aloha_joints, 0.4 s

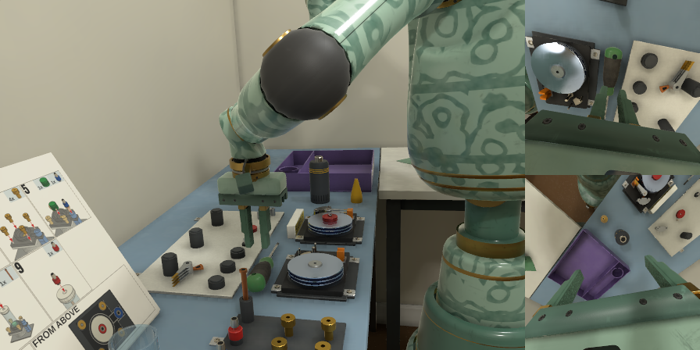R joints 104 28 -101 103 -111 97 -127, 434 -88 295, -1 3 -100, 15 99 2, 110. L joints 0 67 -28 119 81 -89 -3, 293 365 64, 1 -3 -100, 93 38 0, 19. Torso joints 418. Base. Camera -215 918 380, 64 -73 -25, -76 -64 -7
[0.008, 1.174, -0.492, 2.077, 1.416, -1.559, -0.056, 0.18, 1.816, 0.481, -1.757, 1.798, -1.936, 1.698, -2.219, 1.00, 0.418, 0.000, 0.000, 0.000]

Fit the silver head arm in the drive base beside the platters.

[0.198, 1.110, -0.470, 1.736, 1.562, -1.589, -0.394, 0.18, 1.816, 0.481, -1.757, 1.797, -1.936, 1.698, -2.219, 1.00, 0.418, 0.000, 0.000, 0.000]
